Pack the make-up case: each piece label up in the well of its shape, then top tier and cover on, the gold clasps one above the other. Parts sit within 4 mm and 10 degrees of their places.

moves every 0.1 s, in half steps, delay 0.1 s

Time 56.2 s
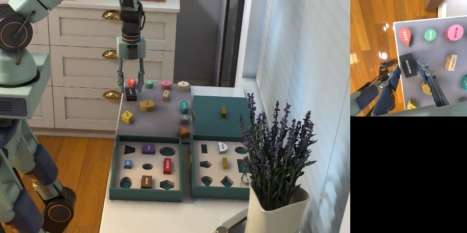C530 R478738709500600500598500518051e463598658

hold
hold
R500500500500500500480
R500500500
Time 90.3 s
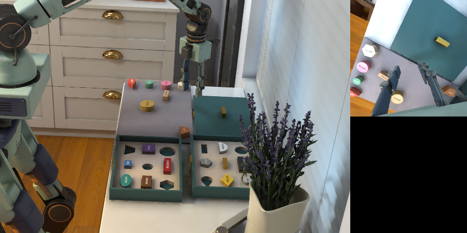C530 R531730703500600500569500427052e474614656

R476502605500506500500
R481504594
R485508577502504498500
R491512551
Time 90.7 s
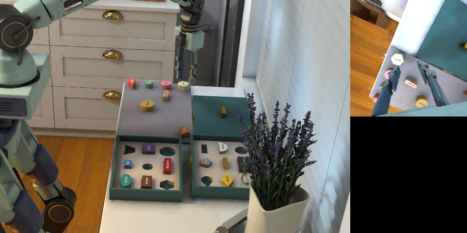C530 R527730722499600499566500425052e471622666

R496516526
R500510510
hold
hold
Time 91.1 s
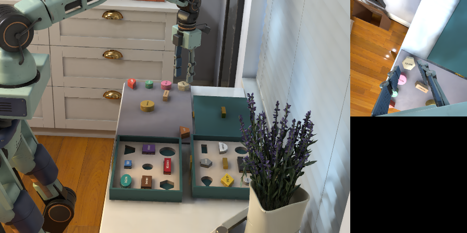C530 R525733730500600500565500424052e469628671

R500500500500500500500
hold
hold
R502510498
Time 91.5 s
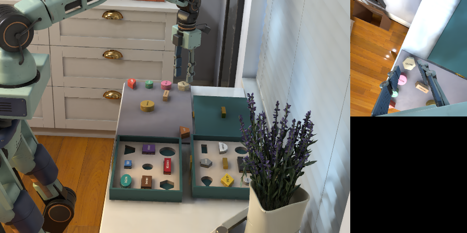C530 R525733730500600500565500424052e469628671

R502520498
R502528498
R500530498
R500522500
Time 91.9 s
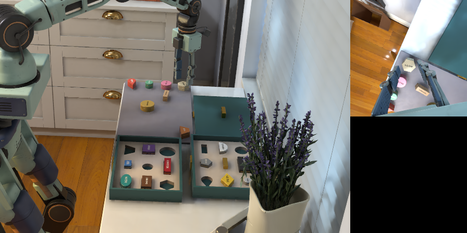C530 R525737729500600500565500424052e470632672

hold
R500502500
R500502500500500500481
hold
